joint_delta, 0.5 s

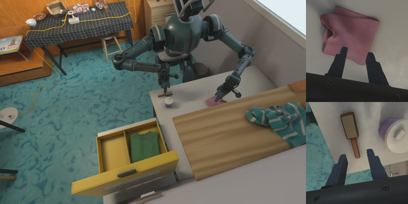R joints 87 69 -94 137 81 -85 -21, 322 -240 855, 6 0 -100, 100 -1 6, 38. L joints 79 28 -81 85 80 -91 74, 516 116 844, 1 -3 -100, 32 -95 3, 36. Torso joints 318. Base. Camera 901 -470 1730, -49 12 -86, 28 96 -3

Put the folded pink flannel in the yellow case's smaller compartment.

R431479460460438548489496 L487401439394466496507500 B500500500
